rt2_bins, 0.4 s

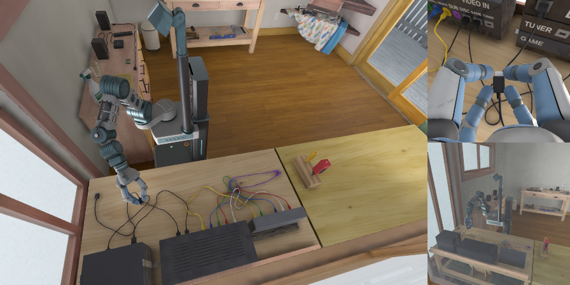R 239 592 159, -28 72 -64, 82 -17 -55, 30, tips 0 -24 156, 22 0 155, 0 25 156, -25 0 157. Base. Camera 33 959 1083, -19 -54 -82, -97 25 7

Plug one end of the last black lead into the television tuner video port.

0 173 189 119 128 128 81 213 128 128 128 128 128 128 128 128 128 128 128 128 128 128 128
